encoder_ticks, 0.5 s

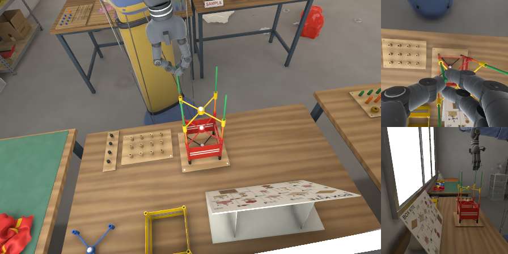R joints 112 43 -114 123 -69 10 104, 633 -175 447, -2 10 -100, 42 91 8, 0, tips 0 -9 176, 15 10 178, -15 6 177. Torso joints 884. Base. Camera 1150 -404 869, -54 27 -80, 53 85 -7
3319,2533,751,3449,1264,2165,3228,0,0,-9,176,15,10,178,-15,6,177,884,0,0,2048

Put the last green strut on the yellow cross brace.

3315,2531,751,3443,1264,2169,3225,0,0,-5,174,15,5,176,-15,5,176,884,0,0,2048
